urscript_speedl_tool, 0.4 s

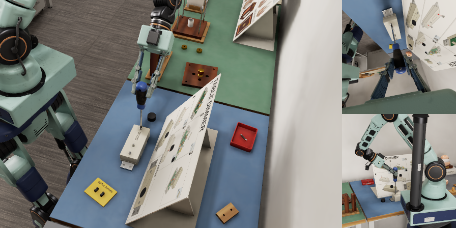R -34 683 683, -22 64 -74, 96 0 -28, 32. Base. Camera 1750, 6 76 65, 100 -7 0

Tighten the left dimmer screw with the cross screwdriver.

speedl(in_tool([-0.006, 0.000, 0.002, -0.01, 0.83, -0.01]), a=5)
rq_move(255)
set_base([0.000, 0.000, 0.000])
